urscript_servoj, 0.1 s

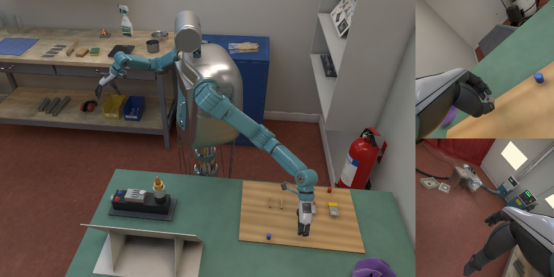R joints 29 47 -16 118 40 -90 30, 472 -315 249, 0 0 -100, 100 0 0, 96, tips 15 -12 123, 21 106 124, 4 106 125. L joints -46 9 100 71 65 -58 -34, -234 680 83, -1 0 -100, -25 -97 0, 15, tips 15 -32 124, 24 -62 125, 6 -61 125. Torso joints 450. Base. Camera 338 1417 1283, -19 -75 -64, -97 25 -1
servoj([0.5031, 0.8181, -0.2733, 2.0641, 0.6964, -1.5638, 0.5322]) # right
rq_move(0) # right
set_thumb([0.015, -0.012, 0.123]) # right
set_index([0.021, 0.106, 0.124]) # right
set_middle([0.004, 0.106, 0.125]) # right
servoj([-0.7983, 0.1587, 1.7384, 1.2381, 1.1311, -1.0062, -0.5871]) # left
rq_move(214) # left
set_thumb([0.015, -0.032, 0.124]) # left
set_index([0.024, -0.062, 0.125]) # left
set_middle([0.006, -0.061, 0.125]) # left
set_torso([0.450])
set_base([0.000, 0.000, 0.0000])

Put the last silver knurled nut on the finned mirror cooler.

servoj([0.5051, 0.8176, -0.2739, 2.0635, 0.6969, -1.5650, 0.5321]) # right
servoj([-0.8556, 0.1276, 1.7633, 1.4397, 1.0830, -1.1086, -0.3771]) # left
rq_move(255) # left
set_thumb([0.015, -0.041, 0.122]) # left
set_index([0.023, -0.057, 0.124]) # left
set_middle([0.006, -0.057, 0.123]) # left
set_base([0.000, 0.000, -0.0003])
